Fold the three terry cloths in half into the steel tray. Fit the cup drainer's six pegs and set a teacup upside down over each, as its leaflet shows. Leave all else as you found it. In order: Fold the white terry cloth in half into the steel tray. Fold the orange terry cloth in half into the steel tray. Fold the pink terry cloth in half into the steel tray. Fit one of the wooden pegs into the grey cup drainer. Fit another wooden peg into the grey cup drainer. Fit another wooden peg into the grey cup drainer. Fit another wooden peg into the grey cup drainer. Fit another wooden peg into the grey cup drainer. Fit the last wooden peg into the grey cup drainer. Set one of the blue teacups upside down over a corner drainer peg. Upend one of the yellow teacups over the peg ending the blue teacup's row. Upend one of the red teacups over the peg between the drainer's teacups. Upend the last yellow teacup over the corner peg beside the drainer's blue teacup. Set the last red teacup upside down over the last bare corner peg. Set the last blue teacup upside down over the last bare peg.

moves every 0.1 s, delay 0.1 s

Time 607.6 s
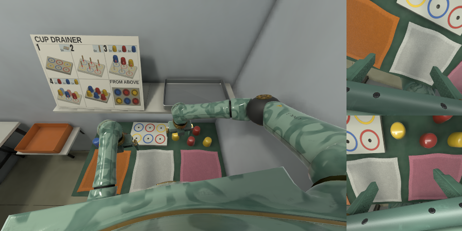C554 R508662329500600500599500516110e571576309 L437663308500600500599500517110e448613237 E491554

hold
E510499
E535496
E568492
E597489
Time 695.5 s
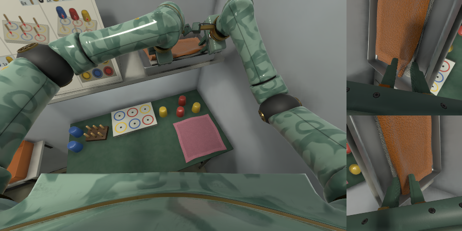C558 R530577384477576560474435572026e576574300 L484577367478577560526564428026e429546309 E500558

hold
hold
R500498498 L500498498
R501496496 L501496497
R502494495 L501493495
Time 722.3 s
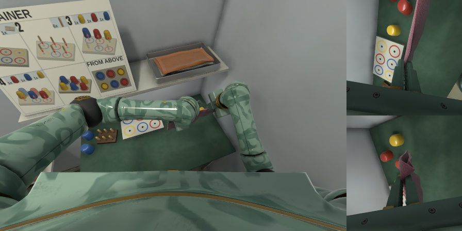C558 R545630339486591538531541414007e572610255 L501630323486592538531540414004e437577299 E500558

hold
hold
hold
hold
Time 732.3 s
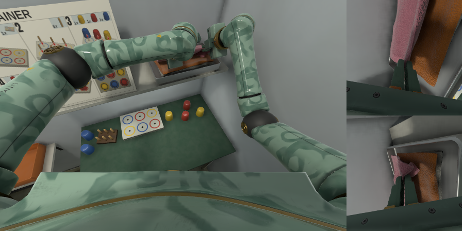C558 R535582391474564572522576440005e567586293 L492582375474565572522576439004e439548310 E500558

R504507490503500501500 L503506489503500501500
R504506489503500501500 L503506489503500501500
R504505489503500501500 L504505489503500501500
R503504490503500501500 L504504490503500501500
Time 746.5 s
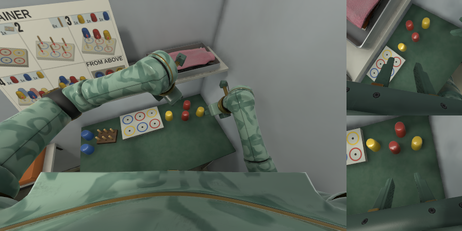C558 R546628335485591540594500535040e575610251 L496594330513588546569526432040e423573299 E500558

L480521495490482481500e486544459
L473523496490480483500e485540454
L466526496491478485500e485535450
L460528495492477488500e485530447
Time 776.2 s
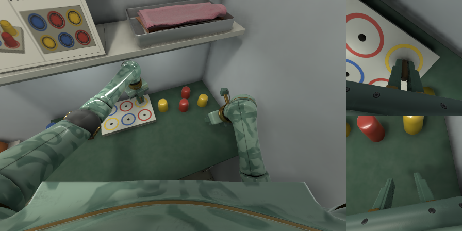C558 R545629325485591539594501535040e568613241 L453644361500600500576500565011e432583293 E500558

hold
L495503502
L495504503
hold
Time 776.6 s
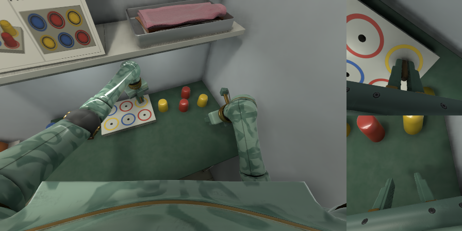C558 R545629325485591539594501535040e568613241 L453644362501600500576500565011e432583293 E500558

L497503502
L496503503
L497503504
hold
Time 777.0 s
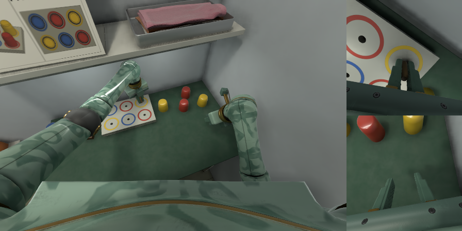C558 R545629325485591539594501535040e568613242 L452644362501600499576500565011e433583294 E500558

L499503502
L499503500500500500500
L499504500499500500500
L500505499498500500500
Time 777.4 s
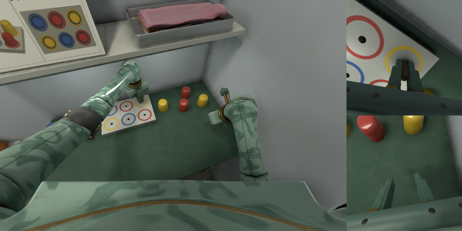C558 R545629325485591539594501535040e568613241 L452644362500600499576500565011e433582294 E500558

hold
L500507499
L499508498
L499509498
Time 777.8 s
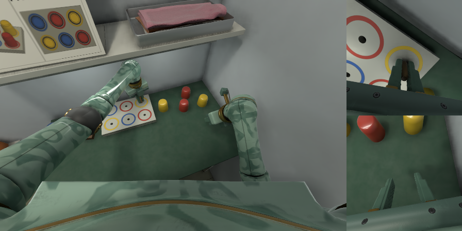C558 R545629325485591539594501535040e568613242 L452644362500600498576501565011e434582294 E500558

L499510498
hold
L499511498
L500501501500500500500
hold
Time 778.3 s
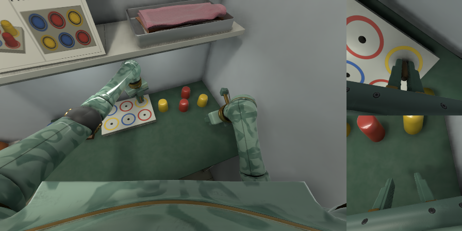C558 R545629325485591539594501535040e568613242 L452644362500600498576501564011e434582295 E500558

hold
hold
hold
hold
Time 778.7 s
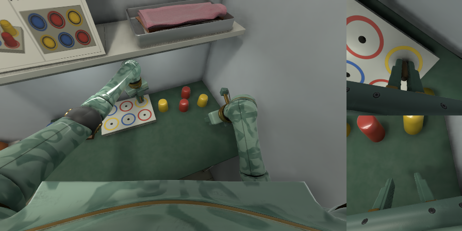C558 R545628325485591539594501535040e568613241 L452644362500600498577501564011e434582294 E500558

L500500500502500500500
L500499499
hold
L500499499501499500500
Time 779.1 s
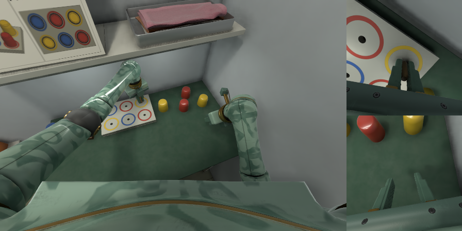C558 R545629325485591539594501535040e568613241 L453643362500600499577500564011e433583293 E500558

hold
L500500500500500500500
L500500500
hold
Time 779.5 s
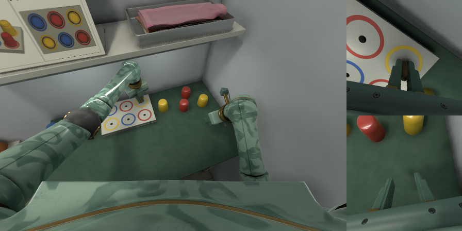C558 R545629325485591539594501535040e568613241 L453644362500600500576500565011e433583293 E500558

hold
hold
L500499499
L500498499
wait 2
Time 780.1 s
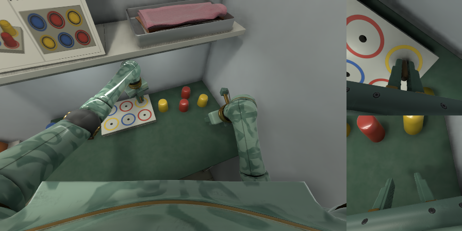C558 R545629325485591539594501535040e568613241 L453643362500600500576500565011e433583292 E500558

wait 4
L500500500
hold
hold
hold
L500502500
L500505500
L500506499
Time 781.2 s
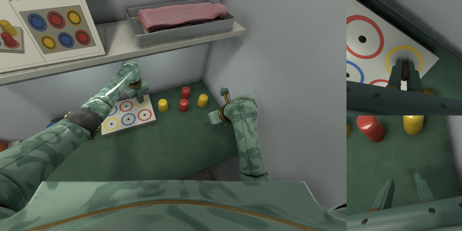C558 R545629325485591539594501535040e568613241 L453644362500600500576500565011e433583293 E500558

L500509499
L500512499
L500514499
L500515499
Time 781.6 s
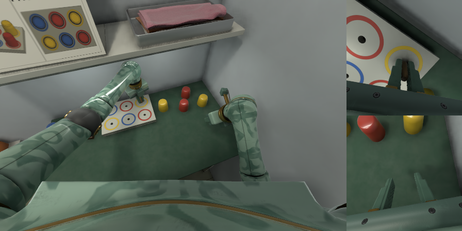C558 R545629325485591539594501535040e568613242 L452644363500600500576500565012e433583294 E500558

L500513499
L500513499
L500514499
L500515499
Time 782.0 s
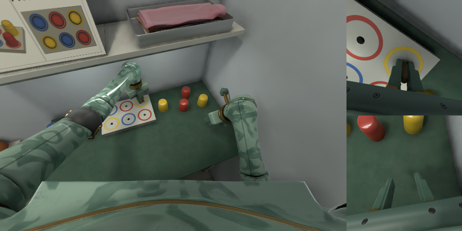C558 R545629325485591539594501535040e568613242 L452645363500600500576500565011e434583294 E500558

L500516499
hold
hold
hold
hold
hold
L500515499
hold
L500516499
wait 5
